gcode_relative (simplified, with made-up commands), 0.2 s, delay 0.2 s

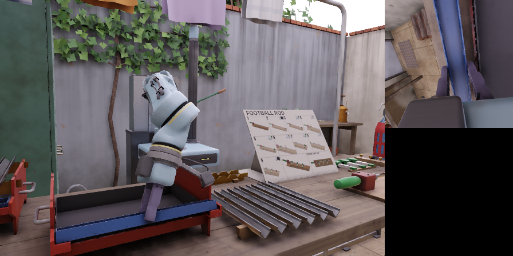R 778 -335 94, 29 -37 -88, -95 -1 -30, 31. Camera 1198 -473 295, -88 46 -10, 46 89 2

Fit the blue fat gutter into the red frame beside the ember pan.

G91 G1 X-0.4 Y0.9 Z2.8 A0.0 B0.0 C0.0 S46.0
